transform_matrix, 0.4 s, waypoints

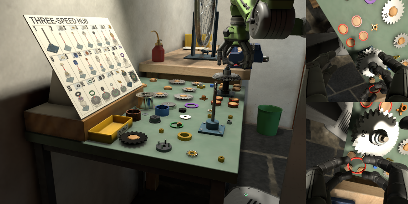R 255 -76 922, 1 -1 -100, 78 63 0, 23, tips 18 -20 131, 18 19 131, -18 17 131, -18 -18 131. L 204 54 954, 0 -1 -100, 99 -12 0, 96, tips 19 56 147, 18 -56 147, -18 -56 147, -18 56 147. Base. Camera -244 1046 1111, 64 -71 -30, -74 -67 1
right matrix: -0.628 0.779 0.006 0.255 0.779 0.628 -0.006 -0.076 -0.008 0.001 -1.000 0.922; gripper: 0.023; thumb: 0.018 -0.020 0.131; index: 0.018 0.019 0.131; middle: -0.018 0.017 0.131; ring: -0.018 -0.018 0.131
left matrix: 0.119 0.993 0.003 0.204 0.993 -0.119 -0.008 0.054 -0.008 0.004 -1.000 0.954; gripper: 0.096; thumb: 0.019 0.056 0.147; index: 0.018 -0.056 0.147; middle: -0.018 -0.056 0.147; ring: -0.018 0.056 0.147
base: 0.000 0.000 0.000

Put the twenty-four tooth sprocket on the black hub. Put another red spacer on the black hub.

right matrix: -0.628 0.778 0.000 0.256 0.778 0.628 -0.003 -0.008 -0.002 -0.001 -1.000 0.948; gripper: 0.009; thumb: 0.018 -0.017 0.130; index: 0.018 0.013 0.129; middle: -0.018 0.011 0.128; ring: -0.018 -0.012 0.129
left matrix: -0.313 0.950 0.000 0.159 0.950 0.313 -0.002 0.106 -0.002 -0.001 -1.000 0.891; ring: -0.018 0.056 0.146
